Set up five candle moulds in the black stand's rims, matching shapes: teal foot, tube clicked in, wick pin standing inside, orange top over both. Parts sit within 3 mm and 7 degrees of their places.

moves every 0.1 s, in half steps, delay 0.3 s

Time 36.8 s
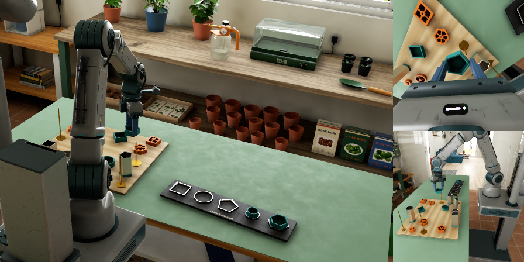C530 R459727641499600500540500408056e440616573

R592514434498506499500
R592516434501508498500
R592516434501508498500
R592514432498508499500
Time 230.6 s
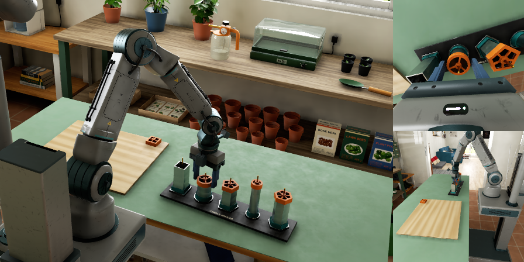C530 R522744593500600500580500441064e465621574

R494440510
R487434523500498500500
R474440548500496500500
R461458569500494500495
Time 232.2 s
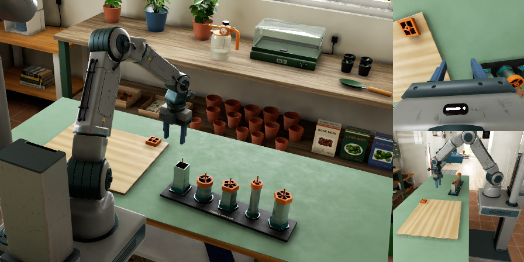C530 R490735648499600500588501452059e445628590

R444522600500494500500
R446528595502494501500
R457540575503494499500
R470550553
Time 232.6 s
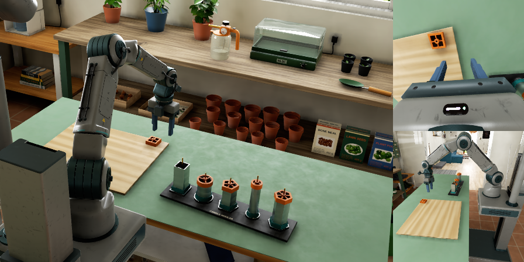C530 R478739668499600500590501457059e441638601

R484550528
R495542511
R500522500
R501508498
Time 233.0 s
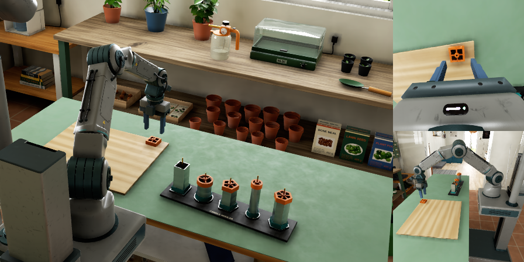C530 R471748680500600500591500459059e439648609

hold
hold
R500512500e496508505
R500524500499500502500e498516510
R500534500
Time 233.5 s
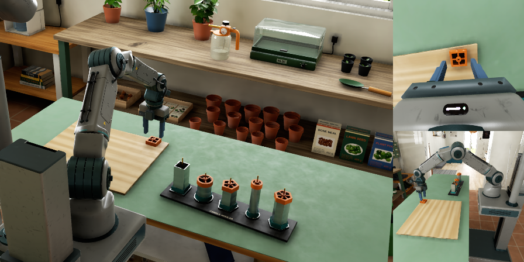C530 R471751680500600501591501459059e440650610

R502532501
R501528498
R500520500
R500512500
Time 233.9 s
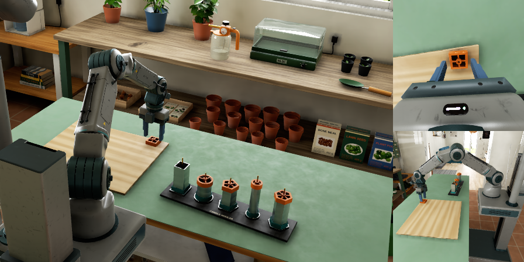C530 R471756680499600501591501459059e440653612

R500504500500500500460
R501500498500500500460
R500498500500500500460
R502498501500500500490
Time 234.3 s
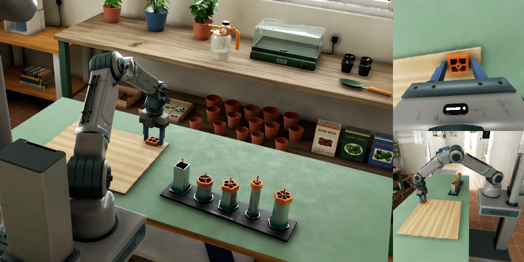C530 R471760680499600501591501459056e440655612

R500498500500500500490
R501500498500500500490
hold
hold
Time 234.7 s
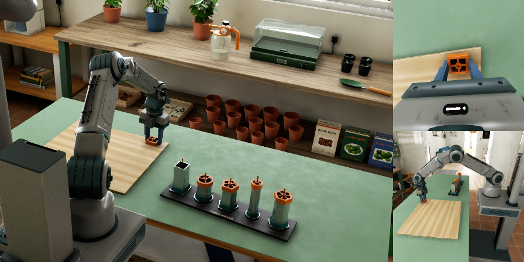C530 R471759680499600501591501459046e440655612

hold
R500482500
R502462496
R507438483
R514428465
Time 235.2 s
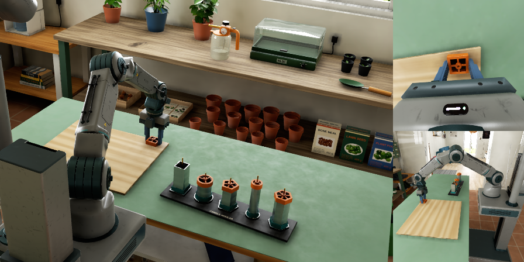C530 R471759680499600501591501459046e440654612

R522428440
R530438421
R536450407500502500500
R540458402
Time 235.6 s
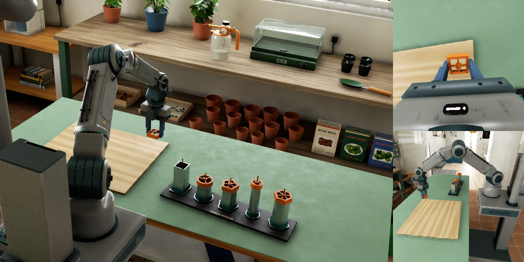C530 R474745674499600501591502459046e440643605

R539462399498502499500
R538462401e505448439
R538462401e505452439
R538462401
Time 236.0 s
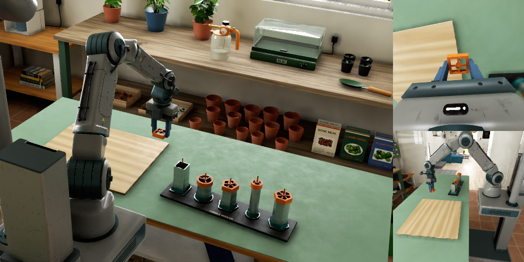C530 R482736654499600502591501458046e442629592

R538462401498502499500
R538464401
R538464401497502501500
R540464402
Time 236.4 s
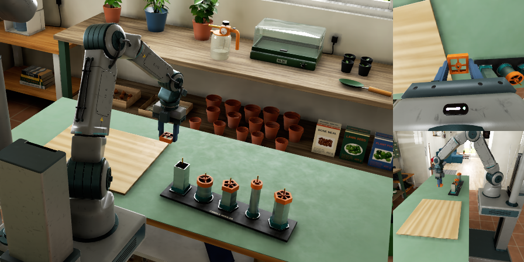C530 R490728634499600501590501457046e444619578

R539468404
R534476410500502500500
R526496431
R520516452
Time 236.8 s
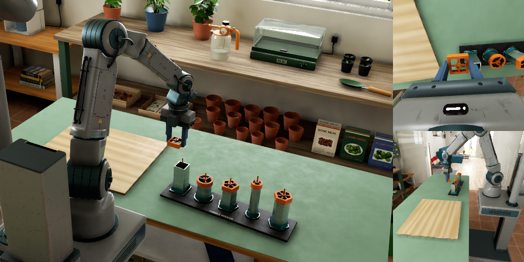C530 R498721614499600500590501457046e446612564

R511530474498500499500
R505532489
R502520496
R500508500
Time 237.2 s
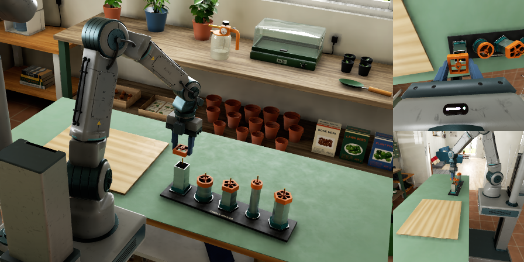C530 R502723603499600501590501456046e448610559

hold
hold
R499502502
R499506502
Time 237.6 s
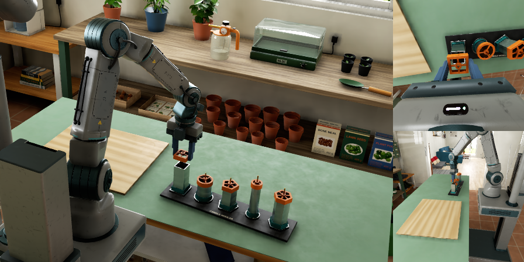C530 R502726602499600500590501456046e449611561

R500510500
R500512500
R500512500
R500512500
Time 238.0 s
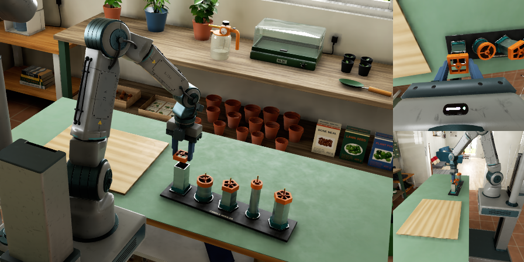C530 R502727603499600500590501456046e449611562

R498512499
R498512499
R500510500
R500510500
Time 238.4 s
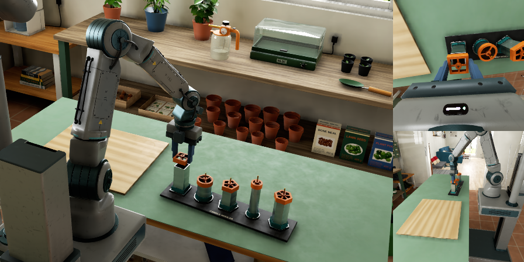C530 R502730603499600500590501456046e449612564

R500512500
R500512500
R500512500
R500510500
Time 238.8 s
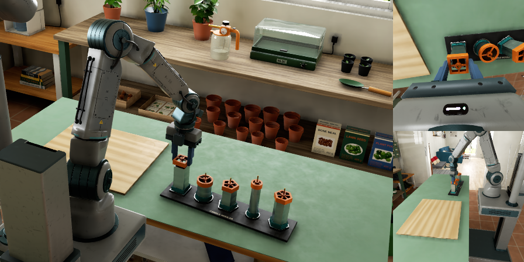C530 R502732603499600500590501456046e450613565

R500510500
R500512500
R498514499499500502500
R498518499
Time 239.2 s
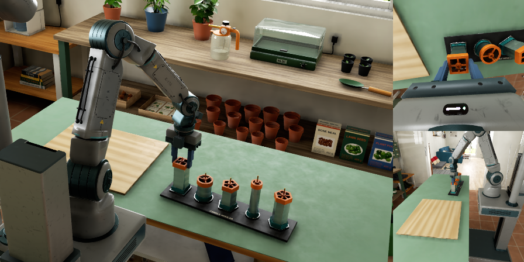C530 R502734603500600500590500456046e451613566

R500512500
hold
hold
R500502500
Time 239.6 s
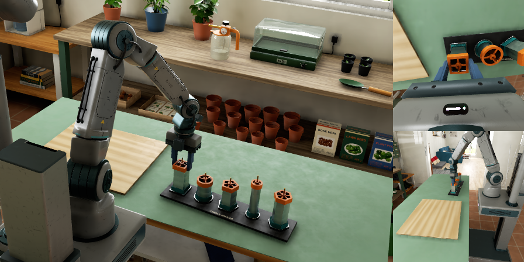C530 R502736603499600500590501456046e452614568

hold
R500502500500500500510
R500500500
R500498500
hold
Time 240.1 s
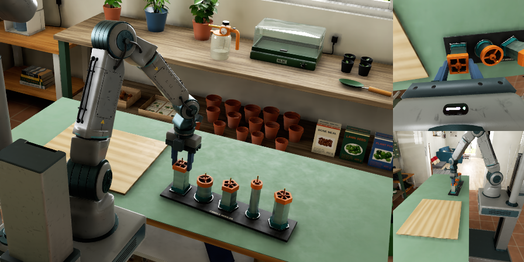C530 R502736603499600500590501456051e452614568

hold
hold
hold
hold
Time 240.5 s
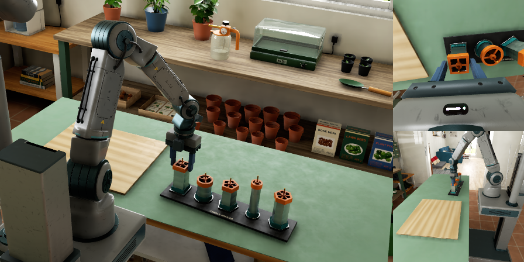C530 R502736603499600500590501456056e452614568

R500486500
R500468500500500500534
R500444500
R500426500
R498412499
R495406496
R494410493
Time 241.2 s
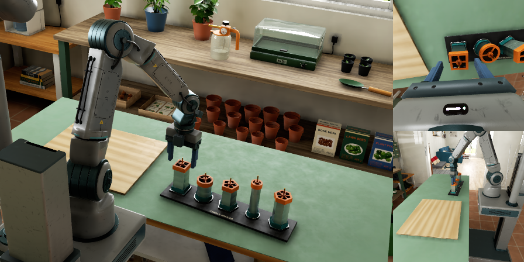C530 R502728603499600501590501456090e449611561

R493420491
R492442493
R495462496
R498484499
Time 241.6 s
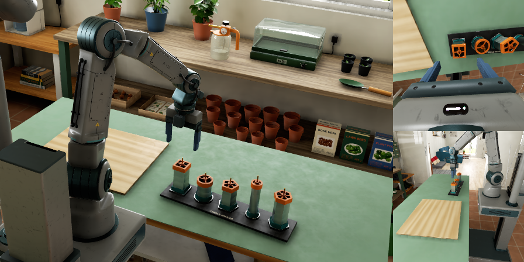C530 R501710602499600501590501456090e445607547

R500494500
hold
hold
hold
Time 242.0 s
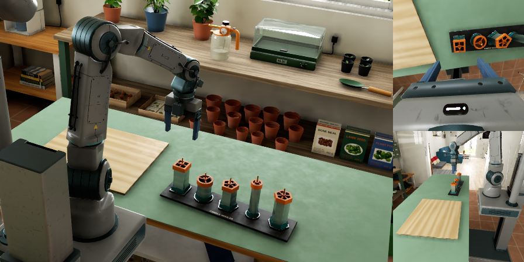C530 R500703601499600500590501456090e445606544

hold
hold
hold
hold
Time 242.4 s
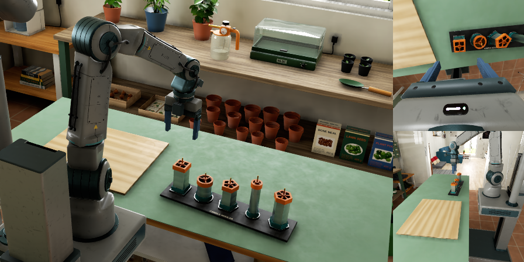C530 R500703601499600500590501456090e445606544

hold
hold
hold
hold
